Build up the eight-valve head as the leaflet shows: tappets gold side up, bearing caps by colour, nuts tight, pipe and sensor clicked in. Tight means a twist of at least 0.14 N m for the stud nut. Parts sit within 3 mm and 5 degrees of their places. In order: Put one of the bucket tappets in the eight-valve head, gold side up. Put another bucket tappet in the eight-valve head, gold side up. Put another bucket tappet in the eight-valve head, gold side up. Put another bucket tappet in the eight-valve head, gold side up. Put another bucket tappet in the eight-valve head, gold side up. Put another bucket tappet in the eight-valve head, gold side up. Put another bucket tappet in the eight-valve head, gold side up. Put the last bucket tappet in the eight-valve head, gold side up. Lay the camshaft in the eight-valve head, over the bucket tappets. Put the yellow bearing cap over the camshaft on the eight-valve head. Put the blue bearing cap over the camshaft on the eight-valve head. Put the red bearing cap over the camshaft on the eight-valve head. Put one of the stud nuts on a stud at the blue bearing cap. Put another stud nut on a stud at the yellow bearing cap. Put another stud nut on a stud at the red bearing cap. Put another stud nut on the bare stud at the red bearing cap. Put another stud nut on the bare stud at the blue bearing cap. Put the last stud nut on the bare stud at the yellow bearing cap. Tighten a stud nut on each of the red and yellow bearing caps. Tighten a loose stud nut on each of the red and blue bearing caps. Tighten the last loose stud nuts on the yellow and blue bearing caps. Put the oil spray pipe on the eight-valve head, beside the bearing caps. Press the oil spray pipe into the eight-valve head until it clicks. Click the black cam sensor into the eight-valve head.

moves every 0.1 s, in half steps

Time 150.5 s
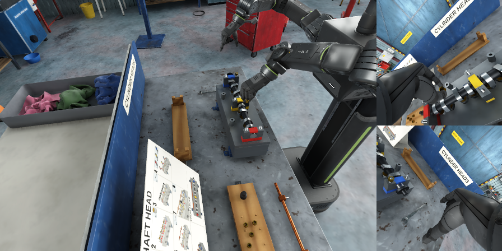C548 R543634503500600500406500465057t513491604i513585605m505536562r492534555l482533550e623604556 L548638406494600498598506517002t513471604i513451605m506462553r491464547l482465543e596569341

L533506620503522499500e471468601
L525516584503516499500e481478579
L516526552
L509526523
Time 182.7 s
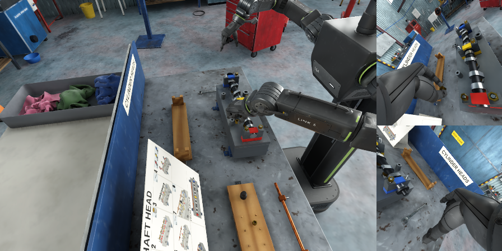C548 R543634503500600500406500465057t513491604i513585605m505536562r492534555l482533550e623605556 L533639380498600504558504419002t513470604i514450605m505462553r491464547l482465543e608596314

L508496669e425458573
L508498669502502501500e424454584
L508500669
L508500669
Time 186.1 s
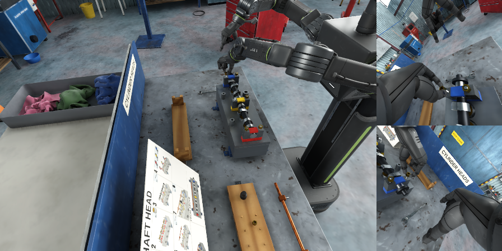C548 R543634503500600500406500465057t513491604i513585605m505536562r492534555l482533550e623604556 L535646464497600505557505418002t513470604i514450605m505462553r491464547l482465543e577585375

L501514498
L501512498
L503512499
L504508498
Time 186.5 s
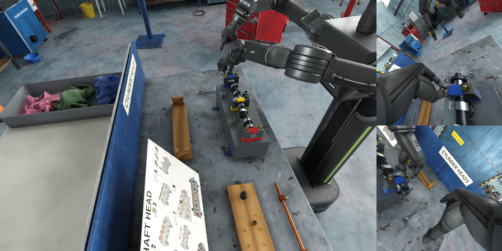C548 R543634503500600500406500465057t513491604i513585605m505536562r492534555l482533550e623604556 L535648464497600505557505418002t513470604i514450605m505462553r491464547l482465543e577586375

hold
L501498498
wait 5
L503498499t501491497i501509497
Lt500497499i500503499
L504496498t500501500i500499500
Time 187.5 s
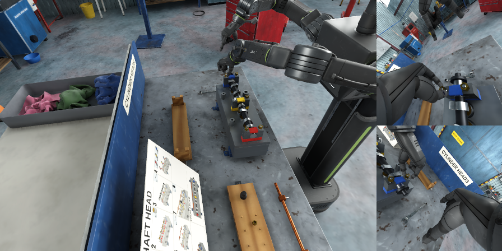C548 R543634503500600500406500465057t513491604i513585605m505536562r492534555l482533550e623604556 L535648464497600504557505418003t513471604i513450605m505462553r491464547l482465543e577586375

L502492497t500501500i500498500
L503478492500498500500t500501500i500498500
L504464483500496500500t500502500i500498500
L506464456500490500500t500505500i500496500m500500502r500500501l500500501
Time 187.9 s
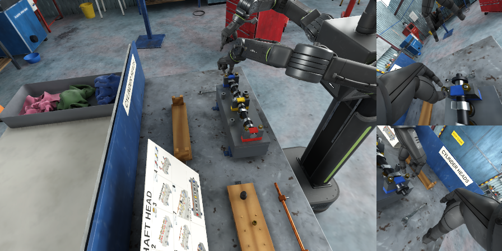C548 R543634503500600500406500465057t513491604i513585605m505536562r492534555l482533550e623604556 L535645463497600504557505418006t513473605i513447605m505462553r491464547l482465543e577585374

L505474421500484500500m500501503r500501503l500502502
L506484384500478500500m500501506l501502505e528462411
L506490355500472500500i499499500m500501504r500501505l500501503e539462391
L507492339501468498500m500500502e548466381
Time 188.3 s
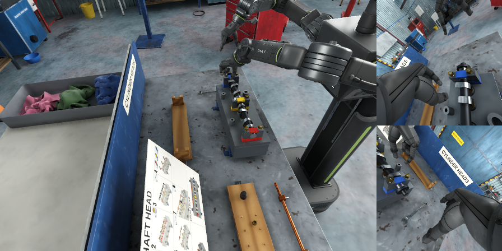C548 R543634503500600500406500465057t513491604i513585605m505536562r492534555l482533550e623604556 L536642448496600504566506425011t513477605i513444605m505463558r491465550l482467547e581579361

L510492331501466498500t499501500m500500502r500500503l500500501e556476376
L509492328500466500500l501500501e565484377
L509494328498466499500r500500502l501500501e570494381
L509494328498466499500m500500502l500500501e577502385
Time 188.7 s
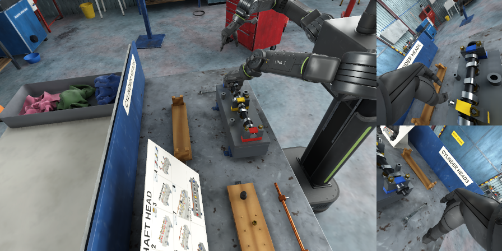C548 R543634503500600500406500465057t513491604i513585605m505536562r492534555l482533550e623604556 L536641420495600504579506439012t512478605i512443605m505463560r491465554l482466548e592575341

L509494328498466499500l500500501e582512389
L509494328498466499500m500500502l500500501e583536387
L507494327498466499500r500501501
L507496327498466499500
